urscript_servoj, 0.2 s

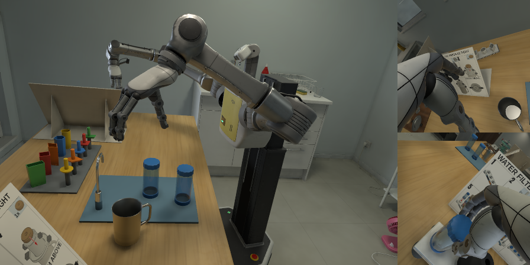R joints 92 72 -81 57 140 -96 -85, 655 -460 175, -1 0 -100, -7 100 0, 53, tips 13 16 134, 25 85 136, 7 86 136, -11 43 71. L joints 85 93 -52 93 81 -91 44, 607 568 366, 0 0 -100, -91 -42 0, 104, tips 9 10 133, 25 -112 135, 6 -113 135, -11 -113 131. Torso joints 624. Base. Camera 656 1139 601, -29 -88 -39, -96 27 10
servoj([1.5986, 1.2541, -1.4221, 0.9920, 2.4447, -1.6785, -1.4814]) # right
rq_move(125) # right
set_thumb([0.013, 0.016, 0.134]) # right
set_index([0.025, 0.085, 0.136]) # right
set_middle([0.007, 0.086, 0.136]) # right
set_ring([-0.011, 0.043, 0.071]) # right
servoj([1.4909, 1.6239, -0.9137, 1.6188, 1.4143, -1.5907, 0.7677]) # left
rq_move(0) # left
set_thumb([0.009, 0.010, 0.133]) # left
set_index([0.025, -0.112, 0.135]) # left
set_middle([0.006, -0.113, 0.135]) # left
set_ring([-0.011, -0.113, 0.131]) # left
set_torso([0.624])
set_base([0.000, 0.000, 0.0000])

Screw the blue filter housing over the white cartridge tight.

servoj([1.5966, 1.2675, -1.4206, 1.0093, 2.4476, -1.6601, -1.4712]) # right
rq_move(132) # right
set_thumb([0.014, 0.020, 0.134]) # right
set_index([0.025, 0.086, 0.136]) # right
set_middle([0.007, 0.087, 0.135]) # right
set_base([0.000, 0.000, -0.0002])
